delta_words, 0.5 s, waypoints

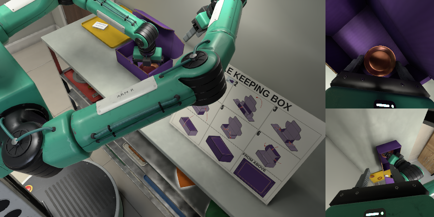R 112 586 810, -47 84 25, -72 -20 -67, 60. L -58 785 848, 1 98 21, 100 1 -8, 98. Base. Camera 802, 0 78 62, 100 0 0

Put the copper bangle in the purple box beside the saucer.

R right 0 tipaway 0 L left 6 up 34 away 2 tipaway 0 B500500500
